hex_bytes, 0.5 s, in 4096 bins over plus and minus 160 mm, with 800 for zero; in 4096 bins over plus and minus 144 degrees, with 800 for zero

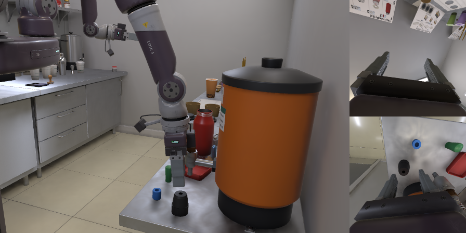R 24 334 646, 11 99 0, 5 -1 100, 58. L -148 12 1337, 97 12 19, -19 -1 98, 94. Base. Camera 430, 1 27 96, 100 -4 0

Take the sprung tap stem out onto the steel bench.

84D9915F97F27147C56218008057FB800800800000800800800
